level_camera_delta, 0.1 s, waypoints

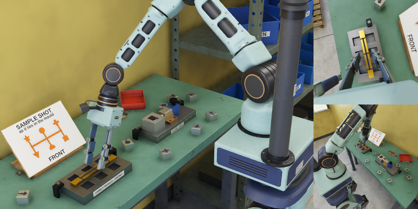R -218 910 1329, -24 92 -33, -80 1 60, 42. Base. Camera 987, -1 47 88, 100 3 0

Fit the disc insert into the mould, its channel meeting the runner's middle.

R512482524511482493508 B500500500
